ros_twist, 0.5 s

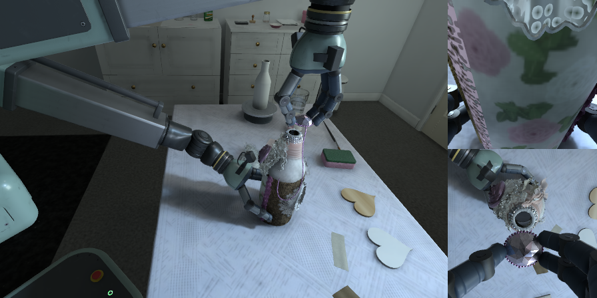R 543 -477 1053, 2 -1 -100, 83 -56 2, 30, tips 0 -24 145, 12 23 146, -12 23 146. L 556 -455 792, 19 -90 -40, -98 -21 0, 88, tips 0 54 146, 12 -50 146, -12 -51 147. Camera 137 -611 1274, 63 49 -60, 64 -77 4

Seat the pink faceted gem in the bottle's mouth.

right_twist: {linear: {x: 0.008, y: 0.010, z: -0.009}, angular: {x: 0.00, y: 0.00, z: 0.00}}
right_gripper: {position: 0.016}
right_thumb: {thumb_x: 0.000, thumb_y: 0.000, thumb_z: 0.000}
right_index: {index_x: 0.000, index_y: 0.000, index_z: 0.000}
right_middle: {middle_x: 0.000, middle_y: 0.000, middle_z: 0.000}
left_twist: {linear: {x: 0.000, y: 0.000, z: 0.000}, angular: {x: 0.00, y: 0.00, z: 0.00}}
left_gripper: {position: 0.073}
left_thumb: {thumb_x: 0.000, thumb_y: 0.000, thumb_z: 0.000}
left_index: {index_x: 0.000, index_y: 0.000, index_z: 0.000}
left_middle: {middle_x: 0.000, middle_y: 0.000, middle_z: 0.000}
